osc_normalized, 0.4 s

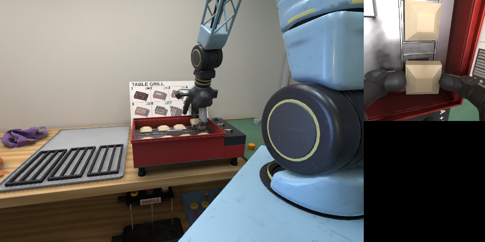R 480 -294 124, 25 -21 -95, 71 -62 32, 41, tips 0 -35 158, 30 95 176, 0 30 160, -30 95 176. Base. Camera 66 360 372, 57 -76 -30, -80 -60 0

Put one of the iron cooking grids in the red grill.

[0.000, 0.000, -0.059, 0.000, 0.000, 0.000, 0.39, 0.000, -0.022, 0.005, 0.000, 0.121, -0.064, 0.000, 0.036, 0.005, 0.000, 0.116, -0.062, 0.000, 0.000, 0.000]
